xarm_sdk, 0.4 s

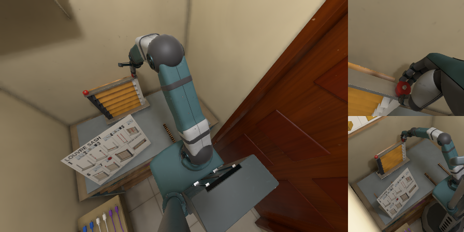R 717 64 1144, 7 24 -97, 97 -25 1, 21, tips 6 31 123, 23 65 125, 4 69 126. Base. Camera -1 140 1695, 45 -25 -86, -49 -87 0
arm.set_servo_cartesian([717.1, 63.6, 1143.7, 179.6, -14.3, 75.3])
arm.set_gripper_position(190)
arm.move_thumb(6.3, 30.6, 122.7)
arm.move_index(23.2, 65.1, 125.1)
arm.move_middle(4.1, 69.0, 125.6)
base.move(0.0, 0.0, 0.0)

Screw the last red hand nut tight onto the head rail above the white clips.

arm.set_servo_cartesian([717.9, 63.3, 1144.3, 180.0, -7.3, 84.3])
arm.set_gripper_position(276)
arm.move_thumb(6.2, 24.7, 123.0)
arm.move_index(23.4, 71.3, 125.5)
arm.move_middle(4.0, 74.6, 125.5)
